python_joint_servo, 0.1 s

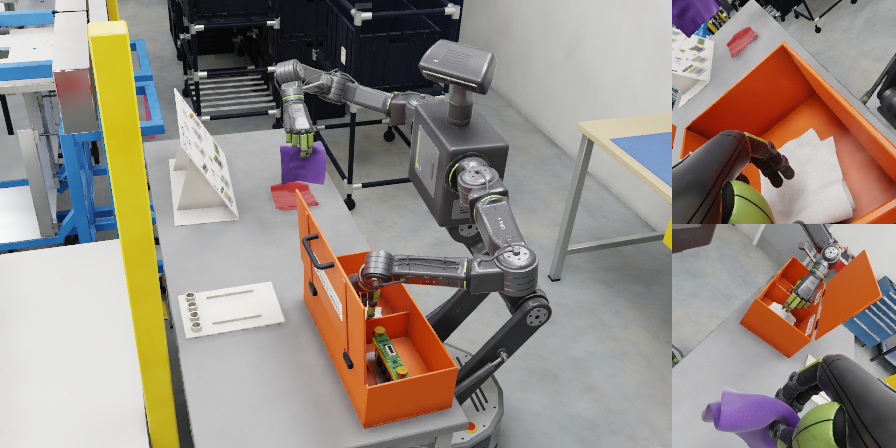R joints 86 52 -59 103 117 -89 -36, 408 -167 261, 0 -1 -100, -6 100 -1, 2, tips 16 41 122, 24 59 124, 6 59 124, -10 43 56, -22 42 51. L joints 77 85 -86 112 117 -65 -66, 347 324 74, 0 5 -100, -10 99 5, 40, tips 15 -19 124, 24 -74 126, 7 -74 125, -10 -40 66, -22 -39 59. Torso joints 417. Base. Camera 775 1671 1257, -21 -81 -55, -97 23 3
right.servo_j([1.495, 0.905, -1.022, 1.795, 2.045, -1.557, -0.634])
right.gripper.move(0.002)
right.move_thumb(0.016, 0.041, 0.122)
right.move_index(0.024, 0.059, 0.124)
right.move_middle(0.006, 0.059, 0.124)
right.move_ring(-0.010, 0.043, 0.056)
right.move_little(-0.022, 0.042, 0.051)
left.servo_j([1.350, 1.491, -1.505, 1.963, 2.035, -1.143, -1.153])
left.gripper.move(0.040)
left.move_thumb(0.015, -0.019, 0.124)
left.move_index(0.024, -0.074, 0.126)
left.move_middle(0.007, -0.074, 0.125)
left.move_ring(-0.010, -0.040, 0.066)
left.move_little(-0.022, -0.039, 0.059)
torso.move(0.417)
base.move(0.000, 0.000, 0.000)

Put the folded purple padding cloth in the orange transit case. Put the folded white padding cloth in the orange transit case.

right.gripper.move(0.000)
right.move_thumb(0.017, 0.056, 0.117)
right.move_index(0.022, 0.051, 0.122)
right.move_middle(0.006, 0.051, 0.121)
right.move_little(-0.021, 0.042, 0.051)
left.servo_j([1.363, 1.496, -1.490, 1.969, 2.042, -1.165, -1.140])
left.move_thumb(0.015, -0.020, 0.124)
left.move_ring(-0.010, -0.041, 0.066)
left.move_little(-0.021, -0.039, 0.059)
